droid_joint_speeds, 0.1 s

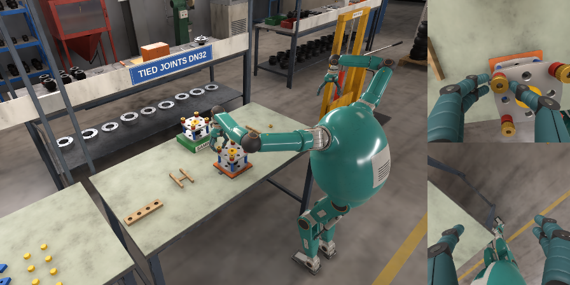R joints 30 122 -3 111 122 -88 156, 367 -412 221, 0 0 -100, -66 -75 1, 121, tips 0 -70 145, 12 68 146, -12 68 147. L joints 80 93 -54 86 -81 94 -88, 486 484 138, 1 0 -100, -22 -98 0, 33, tips 0 26 145, 12 -24 147, -12 -24 147. Torso joints 440. Base. Camera -565 1326 1111, 65 -50 -57, -63 -77 -5

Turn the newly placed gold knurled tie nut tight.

[0.02, 0.00, -0.01, 0.00, 0.00, 0.00, 0.00, 0.05, 0.000, 0.000, 0.000, 0.000, 0.000, 0.000, 0.000, 0.000, 0.000, 0.00, 0.00, 0.00, 0.00, 0.00, 0.00, 0.00, 0.77, 0.000, -0.039, -0.002, 0.000, 0.045, -0.004, 0.000, 0.054, -0.001, 0.000, 0.000, 0.000, 0.00]
